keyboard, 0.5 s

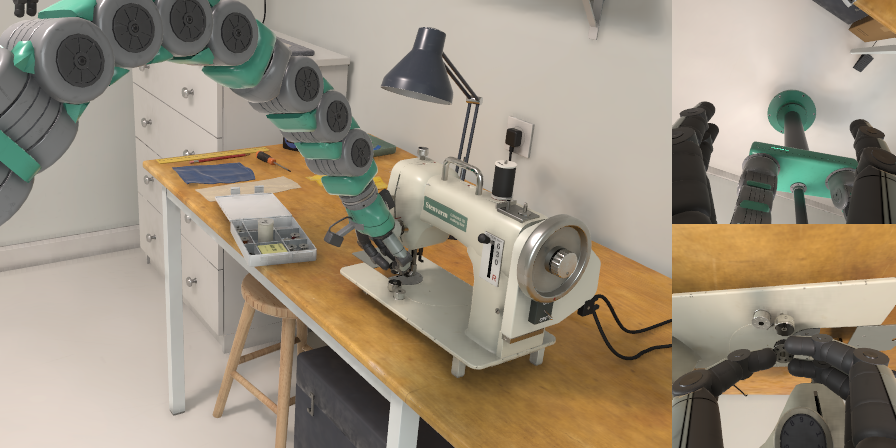R 127 576 1223, 44 88 21, -50 4 87, 8, tips 0 -15 130, 12 9 131, -12 11 131. L -443 204 1327, 0 100 0, 82 0 -57, 126, tips 0 75 145, 12 -74 147, -12 -74 147. Camera 672, 2 38 92, 100 -5 0

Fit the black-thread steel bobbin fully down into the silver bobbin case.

R> d1 f14 x8
